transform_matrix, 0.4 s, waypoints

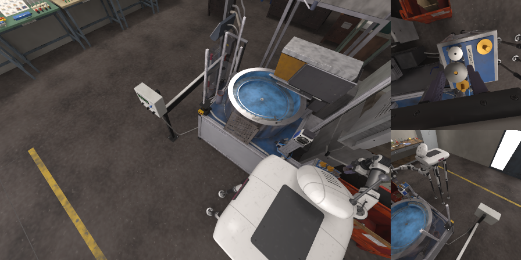R 721 -335 152, -1 0 -100, -100 -5 1, 44. Base. Camera -214 325 1235, 34 33 -88, 68 -73 -1
matrix: 0.045 -0.999 -0.006 0.721 -0.999 -0.045 0.000 -0.335 0.000 0.006 -1.000 0.152; gripper: 0.044
base: 0.000 0.000 0.000

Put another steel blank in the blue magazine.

matrix: 0.047 -0.999 -0.004 0.721 -0.999 -0.047 -0.003 -0.343 0.003 0.004 -1.000 0.102; gripper: 0.034
